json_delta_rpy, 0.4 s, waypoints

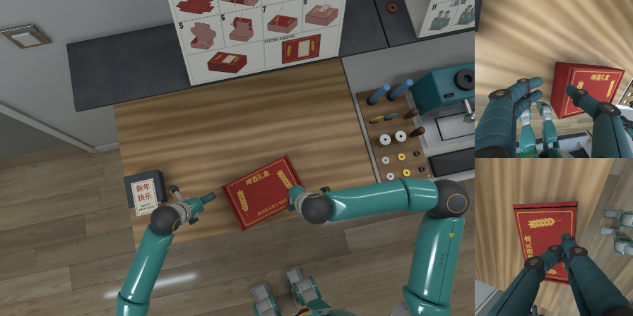R 487 -140 175, 23 -1 -97, -97 -3 -23, 0, tips 0 16 142, 12 20 157, -12 20 157. L 586 113 149, 7 -38 -92, 9 -92 39, 36, tips 0 27 146, 12 -26 147, -12 -25 147. Base. Camera 496 38 1193, 16 -8 -98, -43 -90 0

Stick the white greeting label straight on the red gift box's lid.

{"right": {"position": {"x": 91.7, "y": -13.8, "z": 12.5}, "rotation": {"roll": 0.1, "pitch": 12.3, "yaw": -0.9}, "thumb": {"thumb_x": 0.0, "thumb_y": 18.9, "thumb_z": -18.0}, "index": {"index_x": 0.0, "index_y": -5.7, "index_z": -0.8}, "middle": {"middle_x": 0.0, "middle_y": -6.6, "middle_z": -0.8}}, "left": {"position": {"x": 2.4, "y": 44.8, "z": 0.1}, "rotation": {"roll": -8.3, "pitch": -1.9, "yaw": 11.9}, "grip": 0.20, "thumb": {"thumb_x": 0.0, "thumb_y": -7.4, "thumb_z": -1.1}, "index": {"index_x": 0.0, "index_y": 6.6, "index_z": -1.1}, "middle": {"middle_x": 0.0, "middle_y": 5.6, "middle_z": -1.1}}, "base": {"forward": 0.1, "left": 0.1, "turn_left": 0.0}}
